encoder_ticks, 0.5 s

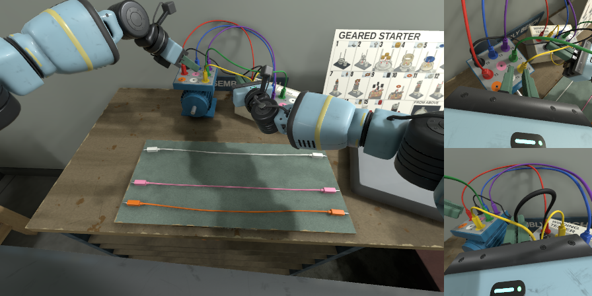R joints 105 15 -106 72 -23 -40 118, 746 1 1014, 93 37 -3, 37 -93 1, 3. L joints 116 30 -92 60 109 -49 -23, 734 150 1052, 47 -53 -71, -74 -67 0, 18. Torso joints 441. Base. Camera 170 7 1348, 63 6 -77, 9 -100 0
3240,2214,839,2867,1781,1588,3395,3,3363,2386,1005,2736,3285,1495,1783,18,441,0,0,2048

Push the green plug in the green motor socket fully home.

3240,2214,839,2867,1780,1588,3395,4,3344,2248,1038,2514,3298,1466,1719,18,441,0,0,2048
